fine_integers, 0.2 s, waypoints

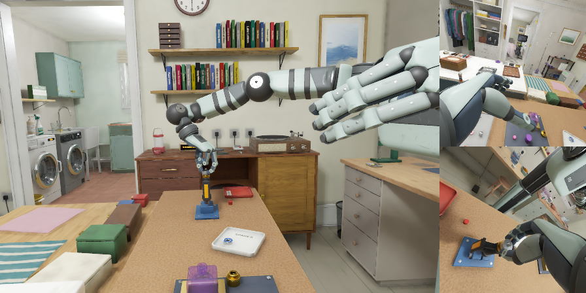R 498 -380 141, 2 1 -100, -80 60 -1, 18, tips 14 23 104, 21 53 105, 5 53 105, -8 36 47. L 419 219 330, 29 -83 -48, -95 -31 -4, 81, tips 13 10 103, 18 -89 104, 3 -89 105, -11 -90 102. Base. Camera 593 450 338, -17 -98 -14, -99 17 -2
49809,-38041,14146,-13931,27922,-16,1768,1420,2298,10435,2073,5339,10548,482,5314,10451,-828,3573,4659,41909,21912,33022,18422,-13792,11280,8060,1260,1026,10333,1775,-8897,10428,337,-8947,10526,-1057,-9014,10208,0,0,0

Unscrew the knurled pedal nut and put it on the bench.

49789,-38057,14259,-25301,18446,15,337,1283,3727,10045,1867,4626,10345,478,4945,10310,-825,3530,4693,41894,22034,33029,18408,-13794,11299,8060,1259,1026,10333,1776,-8897,10428,337,-8946,10527,-1057,-9014,10208,0,12,1
